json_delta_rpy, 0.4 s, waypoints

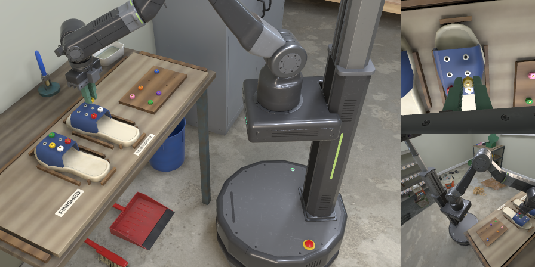R 669 69 128, 0 0 -100, -48 -88 0, 16. Base. Camera 305 1174 996, 1 -73 -69, -100 1 -4

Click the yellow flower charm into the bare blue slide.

{"arm": {"position": {"x": 1.3, "y": 1.0, "z": -2.1}, "rotation": {"roll": 0.1, "pitch": 0.0, "yaw": -0.1}, "grip": 0.00}, "base": {"forward": -0.1, "left": 0.0, "turn_left": 0.0}}
